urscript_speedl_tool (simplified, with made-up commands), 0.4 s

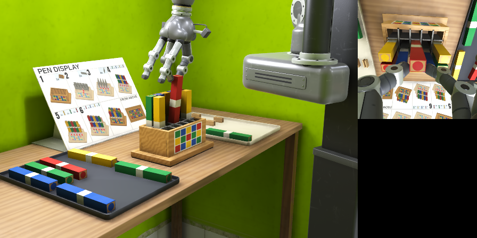R -12 179 1304, -11 99 2, -58 -4 -81, 24, tips 0 -25 176, 30 105 171, 0 22 178, -30 105 171. Base. Camera 433, 0 24 97, 100 0 0

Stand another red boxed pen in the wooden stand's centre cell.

speedl(in_tool([-0.018, -0.003, 0.097, 0.00, 0.00, 0.00]), a=5)
rq_move(239)
set_thumb([0.000, 0.000, 0.000])
set_index([0.000, 0.000, 0.000])
set_middle([0.000, 0.000, 0.000])
set_ring([0.000, 0.000, 0.000])
set_base([0.000, 0.000, 0.000])
